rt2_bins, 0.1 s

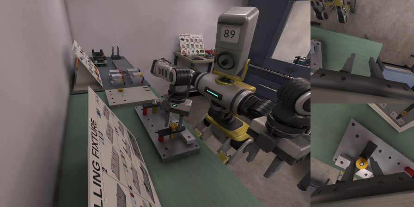R 409 85 68, 0 0 -100, 64 -76 0, 42. L 329 376 119, 0 0 -100, 8 100 0, 42. Base. Camera 722 474 449, -43 -75 -50, -88 47 6

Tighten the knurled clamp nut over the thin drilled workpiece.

0 128 128 128 128 128 128 157 128 128 128 128 128 128 159 128 128 128
